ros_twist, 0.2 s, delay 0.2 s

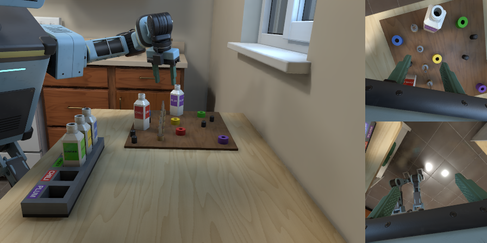R 358 -279 1041, 0 0 -100, 0 -100 0, 110. L 372 504 951, -6 24 -97, 98 20 -1, 58. Base. Camera 1062 -317 1153, -56 76 -32, 80 60 4

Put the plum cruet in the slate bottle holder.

right_twist: {linear: {x: 0.000, y: 0.000, z: 0.000}, angular: {x: 0.00, y: 0.00, z: 0.00}}
right_gripper: {position: 0.110}
left_twist: {linear: {x: -0.014, y: 0.073, z: -0.001}, angular: {x: 0.09, y: -0.01, z: -0.08}}
left_gripper: {position: 0.058}
cmd_vel: {linear: {x: 0.000, y: 0.000}, angular: {z: 0.00}}
